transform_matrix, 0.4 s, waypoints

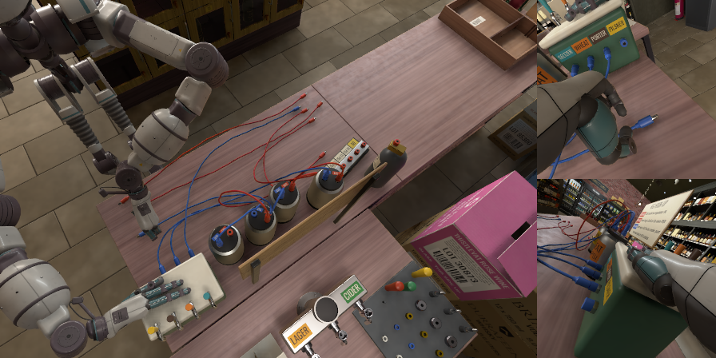R 979 -96 110, 9 46 -88, 21 86 47, 33, tips 65 130 91, 37 177 119, 6 190 126. L 712 -19 30, 0 -13 -99, -100 3 0, 11, tips 24 -36 133, 26 -80 136, 9 -54 93. Base. Camera 1188 134 1184, -30 27 -91, 58 81 4
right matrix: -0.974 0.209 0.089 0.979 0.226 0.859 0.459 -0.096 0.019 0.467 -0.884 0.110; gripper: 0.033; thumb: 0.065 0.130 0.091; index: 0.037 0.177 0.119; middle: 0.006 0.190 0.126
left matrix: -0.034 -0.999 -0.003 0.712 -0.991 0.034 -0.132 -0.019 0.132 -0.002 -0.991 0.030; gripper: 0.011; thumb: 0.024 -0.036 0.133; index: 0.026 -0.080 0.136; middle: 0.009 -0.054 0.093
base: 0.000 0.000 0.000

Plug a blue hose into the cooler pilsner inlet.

right matrix: -0.975 0.194 0.106 0.981 0.221 0.862 0.456 -0.098 -0.003 0.468 -0.884 0.076; gripper: 0.018; thumb: 0.067 0.129 0.092; index: 0.037 0.175 0.122; middle: 0.007 0.182 0.135
left matrix: -0.034 -0.999 -0.006 0.716 -0.990 0.034 -0.139 -0.024 0.139 0.001 -0.990 -0.003; thumb: 0.024 -0.036 0.134; index: 0.027 -0.081 0.136
